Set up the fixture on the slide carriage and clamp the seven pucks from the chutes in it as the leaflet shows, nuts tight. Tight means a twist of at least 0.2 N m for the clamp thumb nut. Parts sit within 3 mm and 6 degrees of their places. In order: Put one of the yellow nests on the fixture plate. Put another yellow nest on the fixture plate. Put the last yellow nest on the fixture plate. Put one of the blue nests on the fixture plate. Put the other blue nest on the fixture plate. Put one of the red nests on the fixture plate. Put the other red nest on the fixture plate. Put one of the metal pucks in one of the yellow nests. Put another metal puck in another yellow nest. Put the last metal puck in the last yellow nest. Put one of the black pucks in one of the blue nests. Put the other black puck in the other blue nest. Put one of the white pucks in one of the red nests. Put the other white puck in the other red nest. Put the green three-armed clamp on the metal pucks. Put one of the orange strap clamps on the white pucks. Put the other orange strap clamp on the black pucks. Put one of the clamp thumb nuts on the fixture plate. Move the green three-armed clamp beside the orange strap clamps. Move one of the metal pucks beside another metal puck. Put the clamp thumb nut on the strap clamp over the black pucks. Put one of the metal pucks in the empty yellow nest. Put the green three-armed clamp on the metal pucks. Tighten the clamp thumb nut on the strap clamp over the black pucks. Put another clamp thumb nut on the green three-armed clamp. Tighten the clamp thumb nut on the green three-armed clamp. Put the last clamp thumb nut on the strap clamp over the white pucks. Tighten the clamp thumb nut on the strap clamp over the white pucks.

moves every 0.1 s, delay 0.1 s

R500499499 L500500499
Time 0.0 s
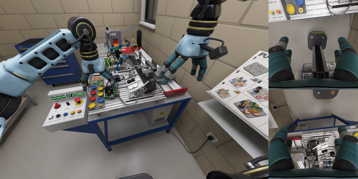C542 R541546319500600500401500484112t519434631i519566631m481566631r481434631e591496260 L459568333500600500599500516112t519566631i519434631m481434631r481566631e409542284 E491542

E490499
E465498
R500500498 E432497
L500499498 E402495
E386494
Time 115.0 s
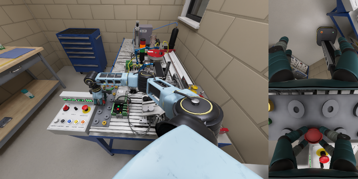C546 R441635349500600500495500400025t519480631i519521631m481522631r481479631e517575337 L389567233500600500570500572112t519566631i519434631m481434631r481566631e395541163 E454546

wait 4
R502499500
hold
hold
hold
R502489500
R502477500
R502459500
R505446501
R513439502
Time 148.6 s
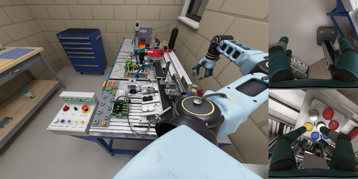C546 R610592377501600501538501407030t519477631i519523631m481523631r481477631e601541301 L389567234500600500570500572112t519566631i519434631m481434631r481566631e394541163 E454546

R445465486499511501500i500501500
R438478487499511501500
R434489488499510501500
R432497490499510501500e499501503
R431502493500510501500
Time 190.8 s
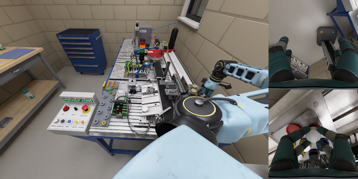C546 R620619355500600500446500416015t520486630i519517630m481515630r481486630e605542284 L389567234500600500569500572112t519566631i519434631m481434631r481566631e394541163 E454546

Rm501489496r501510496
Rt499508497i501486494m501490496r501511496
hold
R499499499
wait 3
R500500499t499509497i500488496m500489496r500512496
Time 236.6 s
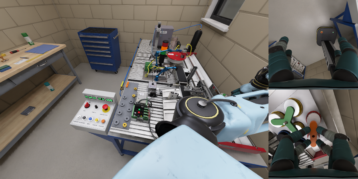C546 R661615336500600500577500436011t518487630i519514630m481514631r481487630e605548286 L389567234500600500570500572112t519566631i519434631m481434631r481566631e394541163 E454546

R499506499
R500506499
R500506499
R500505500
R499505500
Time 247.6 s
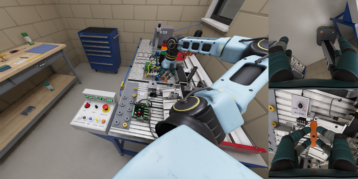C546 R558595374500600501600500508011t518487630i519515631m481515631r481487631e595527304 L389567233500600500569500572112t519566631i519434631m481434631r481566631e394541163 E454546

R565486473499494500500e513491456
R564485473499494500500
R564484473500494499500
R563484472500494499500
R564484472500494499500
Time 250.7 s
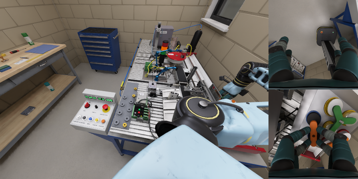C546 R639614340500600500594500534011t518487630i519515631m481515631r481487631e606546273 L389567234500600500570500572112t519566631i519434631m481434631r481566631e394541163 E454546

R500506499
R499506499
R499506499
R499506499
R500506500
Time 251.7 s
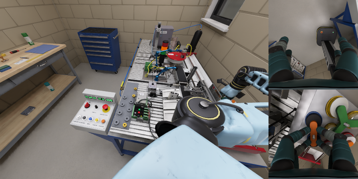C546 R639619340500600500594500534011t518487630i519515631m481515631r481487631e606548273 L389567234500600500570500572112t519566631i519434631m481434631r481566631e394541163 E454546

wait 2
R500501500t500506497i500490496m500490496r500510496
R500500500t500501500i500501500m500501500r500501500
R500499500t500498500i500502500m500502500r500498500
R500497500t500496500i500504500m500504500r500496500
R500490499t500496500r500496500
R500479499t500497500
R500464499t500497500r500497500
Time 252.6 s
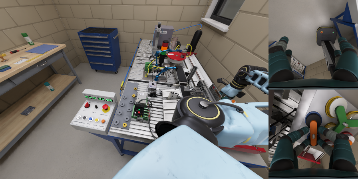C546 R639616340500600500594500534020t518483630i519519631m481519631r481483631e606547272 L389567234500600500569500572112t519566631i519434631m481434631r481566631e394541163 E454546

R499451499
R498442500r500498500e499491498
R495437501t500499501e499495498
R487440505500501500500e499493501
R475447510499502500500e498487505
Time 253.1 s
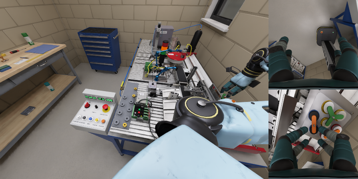C546 R638593341500600501594500534023t518480631i519520631m481520631r481480631e605542271 L389567234500600500570500572112t519566631i519434631m481434631r481566631e394541163 E454546

R460462517499503500500
R448477521499504500500
R441490523500505500500
R438497523500506501500
R437501521500505501500
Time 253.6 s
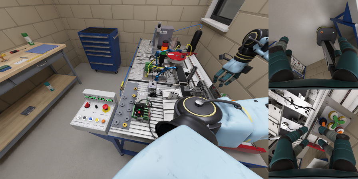C546 R617583349501600500596499528023t518480631i519520631m481520631r481480631e604537274 L389567234500600500570500572112t519566631i519434631m481434631r481566631e394541163 E454546

R436503518500505501500e500499514
R435503515500505501500e500501516
R434503513500505501500
R436504512500505501500
R440504510501505501500
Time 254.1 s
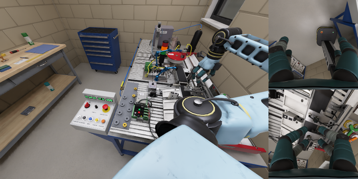C546 R590584356501600499598499521023t518480631i519520631m481520631r481480631e604536281 L389567234500600500570500572112t519566631i519434631m481434631r481566631e394541163 E454546

R451503508501504501500
R464502505
R478501503
R490500501500501502500
hold
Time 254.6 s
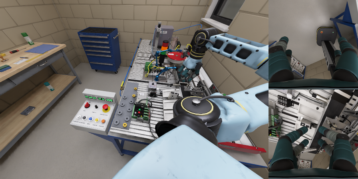C546 R576585358501600500598499518023t518480631i519520631m481520631r481480631e603535287 L389567234500600500570500572112t519566631i519434631m481434631r481566631e394541163 E454546

hold
hold
B500500499
B498499489
B495496472
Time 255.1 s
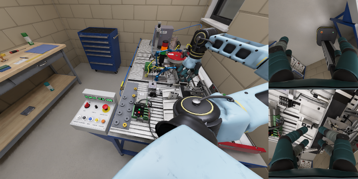C546 R576585358500600500598500517023t518480631i519520631m481520631r481480631e604535287 L389567234500600500569500572112t519566631i519434631m481434631r481566631e395541163 E454546

B492494455
R504501499500500500500 B490494446
B490494447
B493495457
B496497474
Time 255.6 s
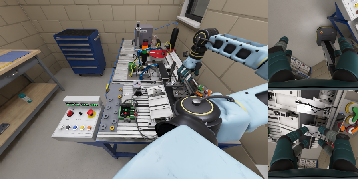C546 R576586358500600500598500517023t518480631i519520631m481520631r481480631e602535287 L389567234500600500569500572112t519566631i519434631m481434631r481566631e393541163 E454546

hold
hold
hold
hold
hold
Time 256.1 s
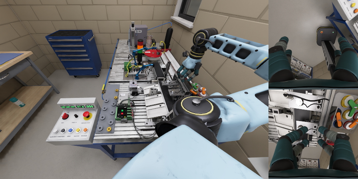C546 R576585358500600500598500517023t518480631i519520631m481520631r481480631e603535287 L389567234500600500569500572112t519566631i519434631m481434631r481566631e395541163 E454546

R492501499500499500500t500496500i500505500m500505500r500496500
R479503498500498500500t500494500i500506500m500506500r500494500
R462505497500497500500
R449507497500496500500
R439509496500495500500
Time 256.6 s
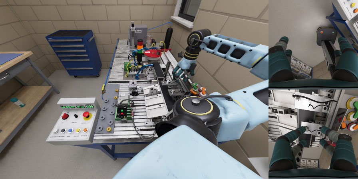C546 R565587358501600500598499520035t518474631i519525631m481525631r481475631e602535292 L389567234500600500570500572112t519566631i519434631m481434631r481566631e394541163 E454546

R435510496500495501500
R433511494500495501500
R433511492500495501500
R433511489500494501500e482517545
R433511486500494501500e479521546
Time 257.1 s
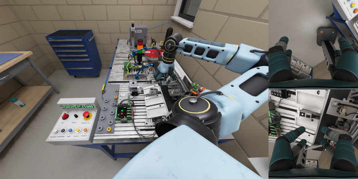C546 R538592356501600499596499528035t518474631i519526631m481525631r481474631e597538308 L389567234500600500570500572112t519566631i519434631m481434631r481566631e394541163 E454546

R434510481500494502500e475523545
R436510477500494501500e470526545
R438510472500494501500
R440511467500494501500
R443511462500494501500
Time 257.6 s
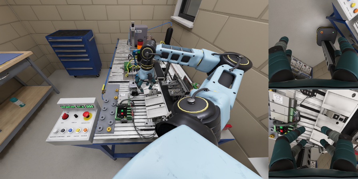C546 R511596346501600499593499536035t518474631i519526631m481525631r481474631e584549327 L389567233500600500570500572112t519566631i519434631m481434631r481566631e394541163 E454546

R446510458500494501500
R449509455500495501500e449531530
R452509452500495501500
R454509449500495501500
R456509447500494501500
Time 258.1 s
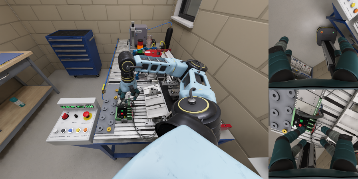C546 R489601327501600500590499543035t518474631i519526631m481525631r481474631e562563340 L389567233500600500570500572112t519566631i519434631m481434631r481566631e395541163 E454546

R457509446500494501500e437515513
R458509446500494501500e435504509
R459514448500494501500e436502504
R462521451499494501500e443503500
R469534460e455506496
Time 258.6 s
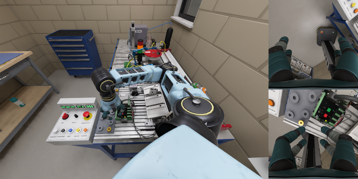C546 R471606306501600501586499551035t518474631i519526631m481526631r481474631e535568343 L389567233500600500570500572112t519566631i519434631m481434631r481566631e395541163 E454546

R479543470e471511494
R489542483
R496535492
R500522498
hold
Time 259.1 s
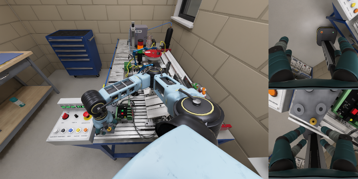C546 R465621297501600500585500553035t518474631i519526631m481526631r481474631e527572341 L389567233500600500570500572112t519566631i519434631m481434631r481566631e395541163 E454546

hold
hold
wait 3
R502500500
R502500501
hold
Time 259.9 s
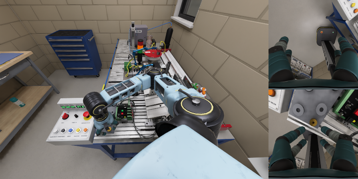C546 R465622298500600499585500552035t518474631i519526631m481526631r481474631e528573341 L389567233500600500570500572112t519566631i519434631m481434631r481566631e395541163 E454546

hold
hold
R502507499
R502516498
R502526497
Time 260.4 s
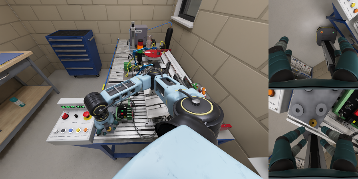C546 R465625298500600499585500552035t518474631i519526631m481526631r481474631e528573341 L389567233500600500570500572112t519566631i519434631m481434631r481566631e395541163 E454546

R501532497
R501531498
R502526499
R502516499
hold
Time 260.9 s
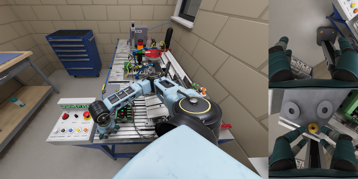C546 R465636297500600499585500552035t518474631i519526631m481526631r481474631e529578340 L389567233500600500570500572112t519566631i519434631m481434631r481566631e395541163 E454546

R501502500
Rt500507500i500494500m500494500r500506500
Rt500504499i500497499m500497499r500503499
Rt500509497i500486496m500486496r500514496
Rt500505500i500495500m500495500r500505500
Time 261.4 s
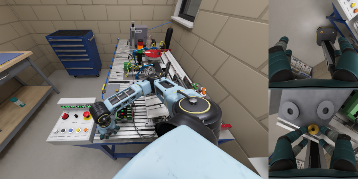C546 R465637297500600499585500552025t518480630i519520630m481520630r481479630e529578340 L389567233500600500570500572112t519566631i519434631m481434631r481566631e395541163 E454546

Rt500503501
Rt500497501i500504501m500499502r500501502
Rm500497501r500503501
Rt500508498i500489497m500491497r500510497
Rt500518493i500476490m500480490r500520490
Rt500523490i500468484m500473484r500527484
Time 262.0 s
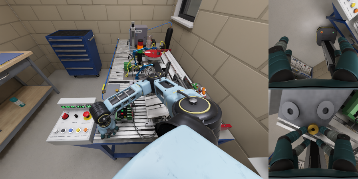C546 R465637297500600499585500552020t518482631i519518630m481512630r481488630e529578340 L389567233500600500570500572112t519566631i519434631m481434631r481566631e395541163 E454546

Rm500480488r500520488
Ri500469484m500482490
hold
hold
R501490499
R501478499
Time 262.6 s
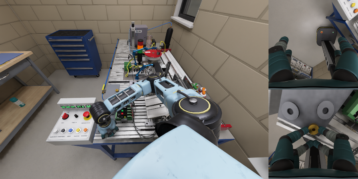C546 R465636297500600499585500552018t518484630i519518630m481505627r481495626e529578340 L389567233500600500570500572112t519566631i519434631m481434631r481566631e395541163 E454546

R501461500
R502448502
R505440507
R510438515
R517445528500498499500
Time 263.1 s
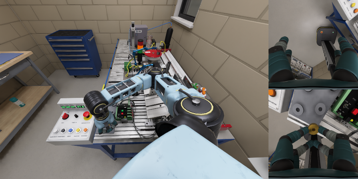C546 R467616299499600500585501552017t518484630i519518630m481505627r481495627e530570342 L389567233500600500570500572112t519566631i519434631m481434631r481566631e395541163 E454546

R523456541500496499500
R529470552500494499500
R532480558500494500500
R535487560500495500500
R537490559501495500500
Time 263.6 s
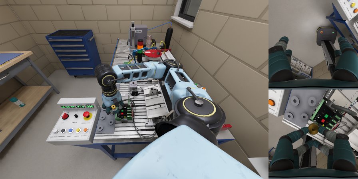C546 R477603320499600499581501558017t518484630i519518630m481505627r481495627e549562344 L389567233500600500570500572112t519566631i519434631m481434631r481566631e395541163 E454546

R540491556501495499500
R544491554501495499500
R548490550501495499500
R552491547501495500500
R555491542501495500500
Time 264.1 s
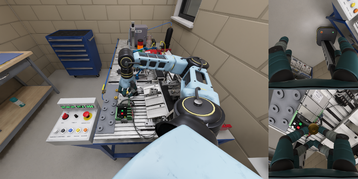C546 R495599342499600499577501564017t518484630i519518630m481505627r481495627e571556336 L389567233500600500570500572112t519566631i519434631m481434631r481566631e395541163 E454546

R558491539501495499500t500519492i500468483
R560491534501495499500
R562490531501495499500
R563489527500495499500e533488467
R564488524500495499500e529492467
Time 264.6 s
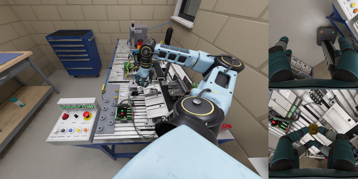C546 R520595358500600500572501570017t518484630i519517630m481505627r481495627e588549323 L389567233500600500569500572112t519566631i519434631m481434631r481566631e394541163 E454546

R565487521500495500500e525492467
R566486518500495500500e523493467
R567485515501495499500e520491467
R567484511501495499500e517493469
R567484509500495499500
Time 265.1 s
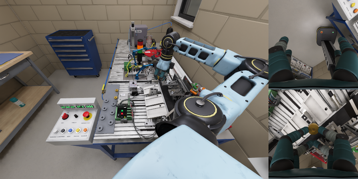C546 R548590366499600500566501575017t518484630i519517630m481505627r481495627e598545309 L389567233500600500569500572112t519566631i519434631m481434631r481566631e394541163 E454546

R567484509500495499500
R567486509500495499500
R568487509500495499500
R568489508500495499500
R569492508501495499500e503499491
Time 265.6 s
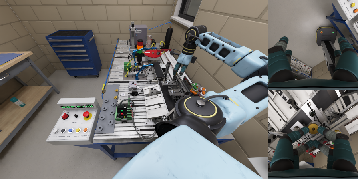C546 R576584370499600499561501580017t518484630i519517630m481505627r481495627e602543300 L389567234500600500569500572112t519566631i519434631m481434631r481566631e394541163 E454546

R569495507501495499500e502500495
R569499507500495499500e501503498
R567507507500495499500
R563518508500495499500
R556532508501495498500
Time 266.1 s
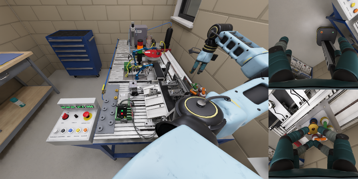C546 R605586374498600499555502584017t518484630i519517630m481505627r481495627e602544299 L389567234500600500570500572112t519566631i519434631m481434631r481566631e394541163 E454546

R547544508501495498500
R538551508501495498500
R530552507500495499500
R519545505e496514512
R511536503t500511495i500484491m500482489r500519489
